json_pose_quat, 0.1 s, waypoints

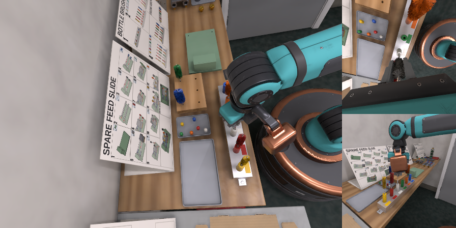R 545 -59 161, 0 -4 -100, -97 -26 1, 24. Camera 709 144 731, 3 -46 -89, -94 29 -18
{"arm": {"position": [0.545, -0.059, 0.161], "rotation": [0.016, 0.793, -0.609, 0.011], "gripper": 0.024}}

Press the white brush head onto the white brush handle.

{"arm": {"position": [0.544, -0.059, 0.156], "rotation": [0.012, 0.793, -0.609, 0.014], "gripper": 0.000}}
